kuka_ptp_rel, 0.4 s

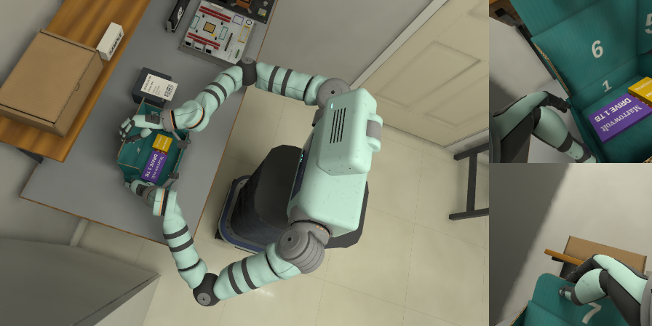R joints 74 26 -51 95 21 -60 103, 618 92 1085, 50 59 -63, 78 2 63, 0, tips 15 33 104, 18 43 106, 7 41 104. L joints 43 44 -27 108 66 -91 83, 553 166 900, 1 -30 -95, -100 -6 1, 81, tips 13 8 104, 18 -86 105, 4 -87 105. Torso joints 225. Base. Camera 354 352 1961, -8 -33 -94, -94 -29 19

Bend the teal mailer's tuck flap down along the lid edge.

R: PTP_REL {A1 -7.59, A2 -2.45, A3 -0.45, A4 -0.32, A5 -29.37, A6 9.75, A7 4.19}
R: GRIP(0.5)
L: PTP_REL {A1 0.00, A2 -0.12, A3 -0.07, A4 -0.28, A5 -0.13, A6 0.19, A7 -0.19}
L: SET_index({index_x 0.2, index_y -1.2, index_z -1.3})
